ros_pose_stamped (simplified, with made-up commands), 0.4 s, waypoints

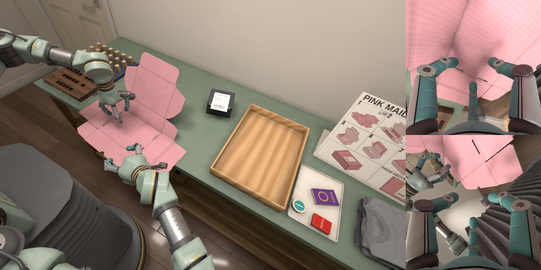R 355 -143 101, 21 83 -52, -90 -4 -43, 63, tips 0 -39 146, 34 20 146, -34 20 146. L 524 65 52, 1 0 -100, -59 -80 0, 63, tips 0 40 147, 34 -20 147, -33 -20 147. Base. Camera 198 -498 680, 54 25 -80, 50 -87 7
right_pose: {position: {x: 0.3552, y: -0.1427, z: 0.1010}, orientation: {x: -0.695, y: 0.527, z: 0.189, w: 0.452}}
right_gripper: {position: 0.0629}
right_thumb: {thumb_x: 0.0000, thumb_y: -0.0393, thumb_z: 0.1465}
right_index: {index_x: 0.0343, index_y: 0.0200, index_z: 0.1463}
right_middle: {middle_x: -0.0340, middle_y: 0.0195, middle_z: 0.1464}
left_pose: {position: {x: 0.5245, y: 0.0653, z: 0.0515}, orientation: {x: -0.950, y: 0.313, z: -0.005, w: 0.000}}
left_gripper: {position: 0.0626}
left_thumb: {thumb_x: 0.0000, thumb_y: 0.0395, thumb_z: 0.1469}
left_index: {index_x: 0.0340, index_y: -0.0198, index_z: 0.1465}
left_middle: {middle_x: -0.0335, middle_y: -0.0199, middle_z: 0.1470}
base: {forward: 0.0000, left: 0.0000, turn_left: 0.000}

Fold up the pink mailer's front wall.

right_pose: {position: {x: 0.3327, y: -0.0967, z: 0.0581}, orientation: {x: -0.653, y: 0.579, z: 0.225, w: 0.433}}
right_gripper: {position: 0.0627}
right_index: {index_x: 0.0340, index_y: 0.0201, index_z: 0.1464}
right_middle: {middle_x: -0.0340, middle_y: 0.0201, middle_z: 0.1469}
left_pose: {position: {x: 0.5264, y: 0.0606, z: 0.0095}, orientation: {x: -0.951, y: 0.308, z: 0.000, w: 0.001}}
left_gripper: {position: 0.0631}
left_thumb: {thumb_x: 0.0000, thumb_y: 0.0394, thumb_z: 0.1466}
left_index: {index_x: 0.0336, index_y: -0.0197, index_z: 0.1466}
left_middle: {middle_x: -0.0337, middle_y: -0.0195, middle_z: 0.1464}
base: {forward: 0.0000, left: 0.0001, turn_left: 0.000}
